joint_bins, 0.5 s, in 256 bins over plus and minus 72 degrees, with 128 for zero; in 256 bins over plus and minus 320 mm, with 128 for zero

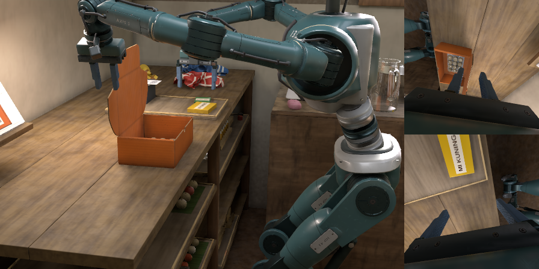R joints 115 53 -118 100 104 -79 -45, 469 -279 133, 1 1 -100, -100 4 -1, 110. L joints 107 38 -98 59 117 -92 -66, 581 255 241, 1 -31 -95, 100 3 0, 36. Torso joints 318. Base. Camera 32 1606 552, 21 -93 -30, -98 -22 1

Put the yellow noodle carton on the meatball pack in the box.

127 146 125 114 123 126 102 254 128 128 128 128 128 128 128 84 128 128 128 128
